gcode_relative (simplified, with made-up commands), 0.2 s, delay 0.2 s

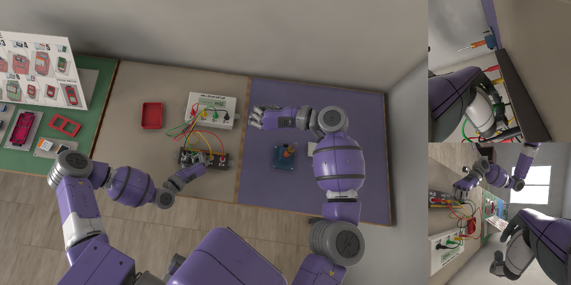R 645 64 286, 46 67 -59, -78 61 8, 10, tips 18 29 106, 17 65 108, 6 43 74, -10 40 66. L 501 212 51, 85 42 -32, -47 88 -8, 1, tips 18 -34 107, 19 -55 108, 7 -45 63, -10 -43 56. Base. Camera 247 15 1068, 29 15 -94, 46 -89 1

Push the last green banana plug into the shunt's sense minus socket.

T2 G91 G1 X0.0 Y0.0 Z0.0 A0.0 B0.0 C0.0 S0.3
